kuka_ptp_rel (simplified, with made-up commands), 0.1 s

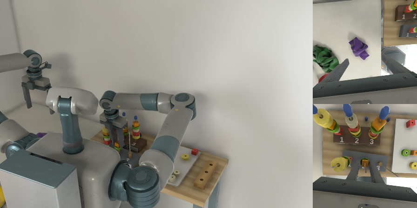R joints 100 2 -95 102 -91 87 -70, 517 113 90, 17 -3 -98, -17 -99 0, 35. L joints -8 117 16 112 117 -86 27, 446 495 229, 0 0 -100, 0 -100 0, 128. Torso joints 611. Base. Camera -693 -616 1090, 80 35 -49, 40 -91 1

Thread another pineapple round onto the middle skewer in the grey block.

R: PTP_REL {A1 0.67, A2 0.09, A3 0.63, A4 -0.13, A5 0.79, A6 0.49, A7 -0.27}
